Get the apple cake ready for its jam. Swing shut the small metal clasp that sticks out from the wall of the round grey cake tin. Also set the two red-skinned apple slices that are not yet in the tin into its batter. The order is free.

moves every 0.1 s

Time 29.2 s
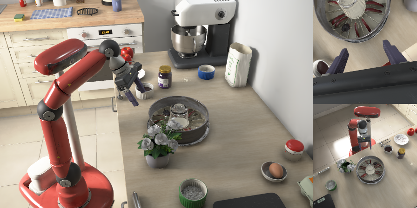C535 R480666500545589493472507404080e389672490

R499499499
hold
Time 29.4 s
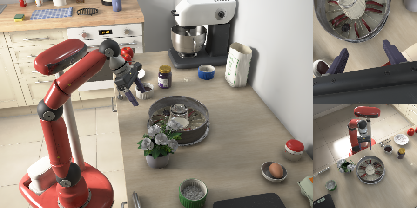C535 R479666500545589493472507404080e389672490

hold
hold
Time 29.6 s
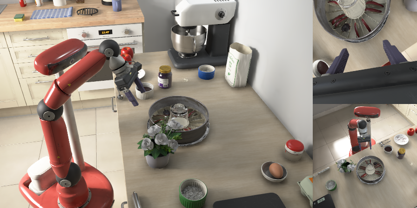C535 R479666500545589493472507404080e389672490

hold
hold
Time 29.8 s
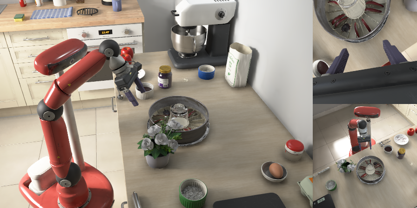C535 R479666500545589493472507404080e389672490

hold
hold
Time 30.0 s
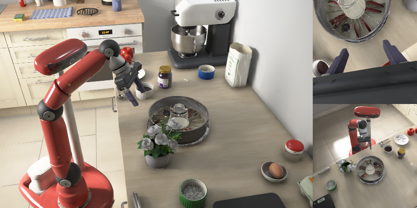C535 R479666500545589493472507404080e389672490

hold
hold
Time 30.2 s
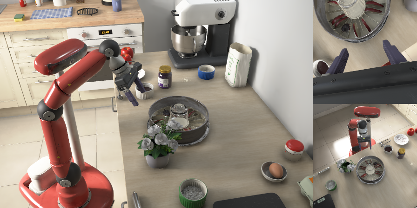C535 R479666500545589493472507404080e389672490

hold
hold
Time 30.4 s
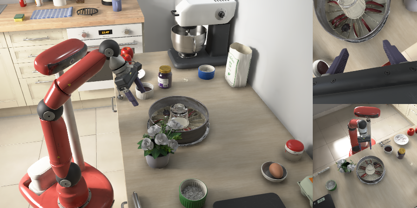C535 R479666500545589493472507404080e389672490

hold
hold
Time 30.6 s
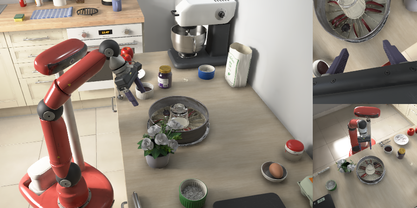C535 R479666500545589493472507404080e389672490

hold
hold
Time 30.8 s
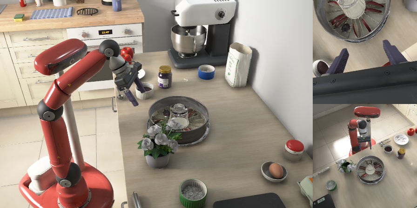C535 R479666500545589493472507404080e389672490

hold
hold
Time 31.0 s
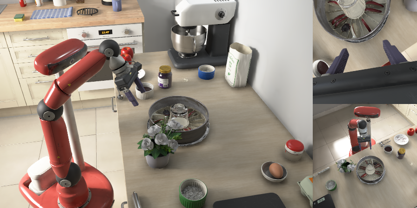C535 R479666500545589493472507404080e389672490

hold
hold
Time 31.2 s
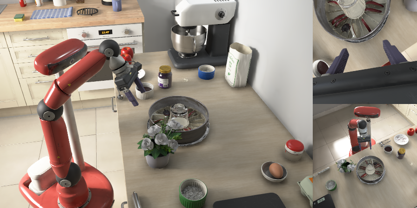C535 R479666500545589493472507404080e389672490

hold
hold
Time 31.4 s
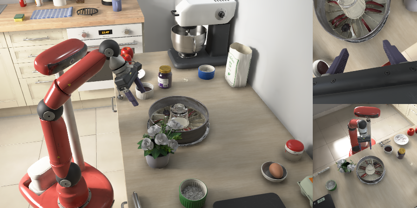C535 R479666500545589493472507404080e389672490

hold
hold
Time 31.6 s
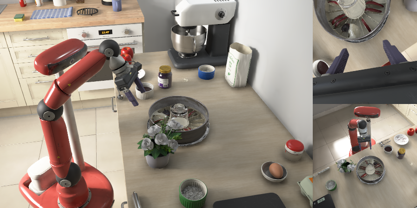C535 R479666500545589493472507404080e389672490

hold
hold
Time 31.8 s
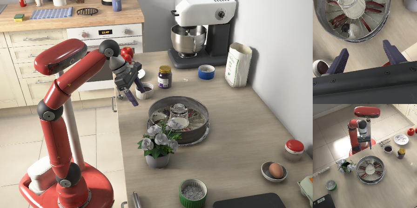C535 R479666500545589493472507404080e389672490

hold
hold
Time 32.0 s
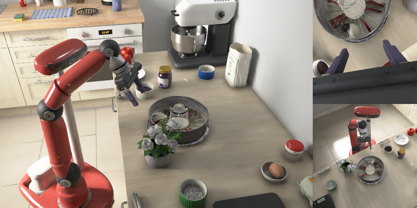C535 R479666500545589493472507404080e389672490

hold
hold
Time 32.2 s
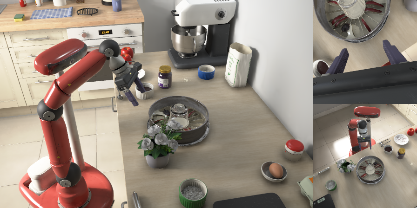C535 R479666500545589493472507404080e389672490

hold
hold
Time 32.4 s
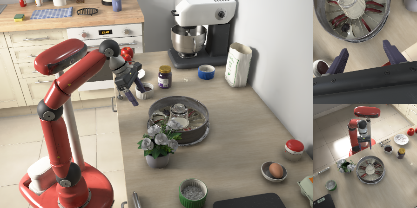C535 R479666500545589493472507404080e389672490

hold
hold
